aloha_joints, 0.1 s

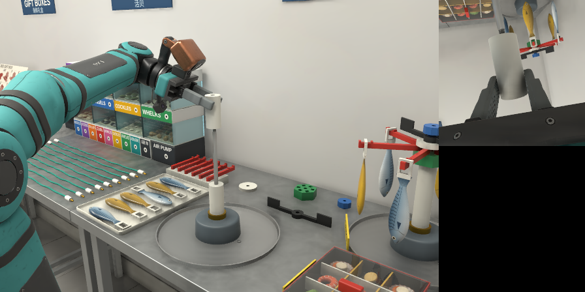R joints -52 -20 107 -68 102 92, 429 143 339, 59 -71 -38, 77 64 -1, 35. Base. Camera 40 -677 528, 42 85 -31, 89 -45 -3
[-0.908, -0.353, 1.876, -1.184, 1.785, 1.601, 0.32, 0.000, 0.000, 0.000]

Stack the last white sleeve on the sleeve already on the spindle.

[-0.908, -0.355, 1.890, -1.179, 1.781, 1.613, 0.23, 0.000, 0.000, 0.000]
